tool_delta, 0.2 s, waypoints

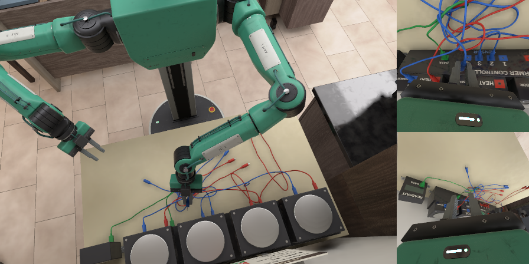R -395 841 292, 43 86 -26, 51 0 86, 26. L -81 971 145, -1 87 -50, 100 0 -3, 12. Base. Camera 1098, -4 91 40, 100 4 0

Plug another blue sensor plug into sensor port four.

R500500500 L503505532490500483488 B500500500
